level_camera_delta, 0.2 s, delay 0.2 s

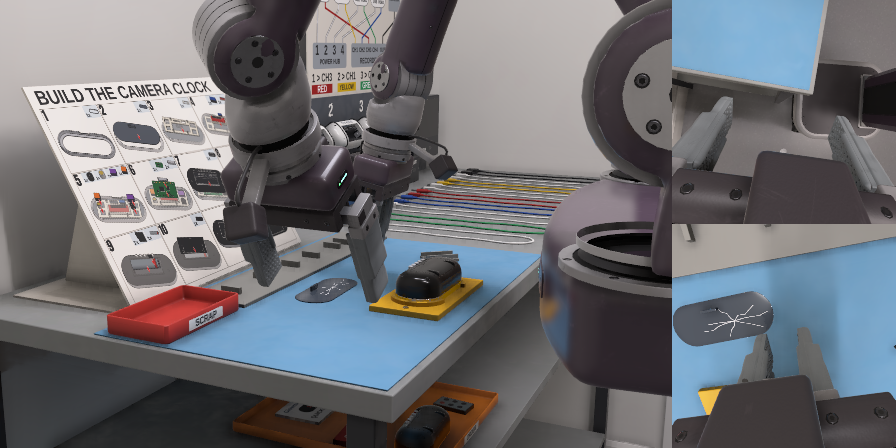R 43 256 1115, -18 98 9, 44 0 90, 26. L -14 189 708, 22 87 45, 89 1 -45, 94. Base. Camera 1089, 0 20 98, 100 0 0

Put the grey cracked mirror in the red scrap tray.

R499521501500501501501 L500500500 B500500500
